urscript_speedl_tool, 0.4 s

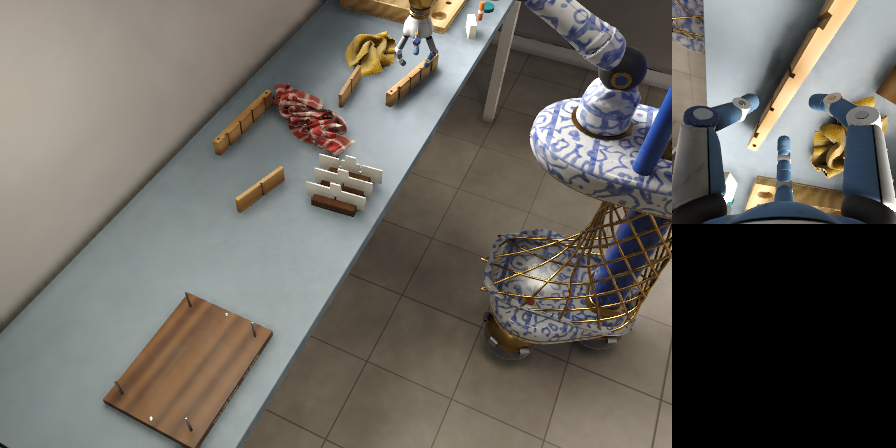R 238 1139 1659, 1 100 -1, -78 1 62, 65, tips 0 -41 147, 35 20 146, -35 20 147. Base. Camera 1232, 0 76 65, 100 1 0

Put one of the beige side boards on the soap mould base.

speedl(in_tool([0.017, 0.006, 0.039, 0.00, 0.00, 0.00]), a=5)
rq_move(153)
set_thumb([0.000, 0.013, 0.000])
set_index([-0.013, -0.006, 0.000])
set_middle([0.013, -0.006, 0.000])
set_base([0.000, 0.000, 0.000])
